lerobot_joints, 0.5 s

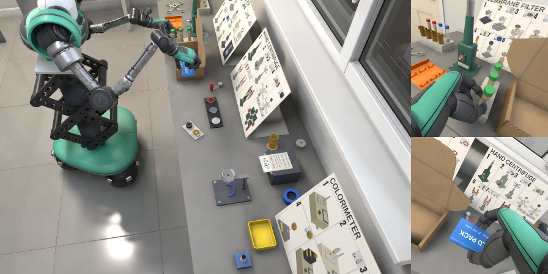R joints 40 37 -12 109 41 -90 27, 562 -242 941, 0 17 -99, 100 0 0, 51, tips 16 14 124, 24 80 125, 6 80 125, -10 43 56, -22 41 51. L joints 3 12 -14 123 -10 -62 82, 528 140 831, 51 -50 -70, -71 -71 0, 1, tips 15 -35 123, 21 -60 125, 6 -44 70, -10 -40 62, -21 -40 55. Torso joints 220. Base. Camera 463 -1426 1933, 9 61 -78, 99 -16 -1
{"right_j1.pos": 40.4, "right_j2.pos": 36.6, "right_j3.pos": -12.2, "right_j4.pos": 109.0, "right_j5.pos": 41.0, "right_j6.pos": -90.1, "right_j7.pos": 26.9, "right_grip.pos": 53, "right_thumb_x.pos": 15.8, "right_thumb_y.pos": 13.9, "right_thumb_z.pos": 124.2, "right_index_x.pos": 23.9, "right_index_y.pos": 79.9, "right_index_z.pos": 125.3, "right_middle_x.pos": 6.5, "right_middle_y.pos": 79.8, "right_middle_z.pos": 125.2, "right_ring_x.pos": -9.9, "right_ring_y.pos": 42.9, "right_ring_z.pos": 55.9, "right_little_x.pos": -21.8, "right_little_y.pos": 41.4, "right_little_z.pos": 51.2, "left_j1.pos": 3.3, "left_j2.pos": 12.1, "left_j3.pos": -14.5, "left_j4.pos": 123.4, "left_j5.pos": -9.6, "left_j6.pos": -62.2, "left_j7.pos": 82.3, "left_grip.pos": 1, "left_thumb_x.pos": 15.1, "left_thumb_y.pos": -35.4, "left_thumb_z.pos": 123.3, "left_index_x.pos": 20.6, "left_index_y.pos": -59.5, "left_index_z.pos": 125.4, "left_middle_x.pos": 6.1, "left_middle_y.pos": -44.0, "left_middle_z.pos": 69.7, "left_ring_x.pos": -10.2, "left_ring_y.pos": -40.3, "left_ring_z.pos": 61.7, "left_little_x.pos": -21.0, "left_little_y.pos": -40.2, "left_little_z.pos": 55.5, "t1.pos": 219.7, "forward.pos": 0.0, "left.pos": 0.0, "turn_left.pos": 0.0}

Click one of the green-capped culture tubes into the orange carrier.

{"right_j1.pos": 40.4, "right_j2.pos": 36.6, "right_j3.pos": -12.2, "right_j4.pos": 109.0, "right_j5.pos": 41.0, "right_j6.pos": -90.1, "right_j7.pos": 26.9, "right_grip.pos": 38, "right_thumb_x.pos": 15.8, "right_thumb_y.pos": 31.9, "right_thumb_z.pos": 121.2, "right_index_x.pos": 23.4, "right_index_y.pos": 71.1, "right_index_z.pos": 124.6, "right_middle_x.pos": 6.4, "right_middle_y.pos": 69.3, "right_middle_z.pos": 123.2, "right_ring_x.pos": -10.0, "right_ring_y.pos": 43.2, "right_ring_z.pos": 55.8, "right_little_x.pos": -21.1, "right_little_y.pos": 40.6, "right_little_z.pos": 51.9, "left_j1.pos": 4.1, "left_j2.pos": 12.0, "left_j3.pos": -14.3, "left_j4.pos": 124.7, "left_j5.pos": -9.1, "left_j6.pos": -64.2, "left_j7.pos": 81.7, "left_grip.pos": 0, "left_thumb_x.pos": 19.2, "left_thumb_y.pos": -57.1, "left_thumb_z.pos": 115.0, "left_index_x.pos": 20.6, "left_index_y.pos": -35.5, "left_index_z.pos": 114.4, "left_middle_x.pos": 6.1, "left_middle_y.pos": -44.1, "left_middle_z.pos": 65.0, "left_ring_x.pos": -10.1, "left_ring_y.pos": -41.1, "left_ring_z.pos": 57.0, "left_little_x.pos": -21.4, "left_little_y.pos": -41.0, "left_little_z.pos": 52.2, "t1.pos": 219.7, "forward.pos": 0.0, "left.pos": 0.0, "turn_left.pos": 0.0}
